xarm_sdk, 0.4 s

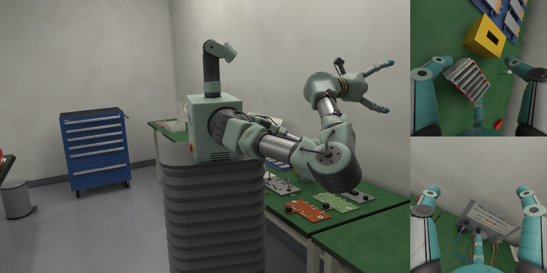R 504 -243 1388, 94 32 -7, 33 -94 3, 142, tips 0 -82 147, 71 41 147, -71 41 147. L 621 438 857, 22 61 -76, 26 72 65, 104, tips 0 60 147, 52 -30 147, -52 -30 147. Base. Camera -148 -1153 1504, 11 96 -24, 99 -13 -6
right.set_servo_cartesian([503.9, -243.2, 1387.9, 155.5, -85.5, 43.5])
right.set_gripper_position(850)
right.move_thumb(0.0, -81.8, 146.7)
right.move_index(70.7, 40.8, 146.7)
right.move_middle(-70.7, 40.8, 146.7)
left.set_servo_cartesian([620.9, 437.7, 856.5, 139.6, -0.2, 160.0])
left.set_gripper_position(625)
left.move_thumb(0.0, 60.1, 146.6)
left.move_index(52.1, -30.0, 147.0)
left.move_middle(-52.4, -30.1, 146.6)
base.move(0.0, 0.0, 0.0)

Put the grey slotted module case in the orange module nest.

right.set_servo_cartesian([504.0, -243.2, 1387.7, 155.3, -85.5, 43.7])
left.set_servo_cartesian([621.0, 437.6, 856.6, 139.6, -0.2, 160.0])
left.set_gripper_position(587)
left.move_thumb(0.0, 62.1, 146.6)
left.move_index(47.1, -26.7, 148.5)
left.move_middle(-47.4, -27.8, 148.1)
base.move(0.1, 0.0, 0.0)
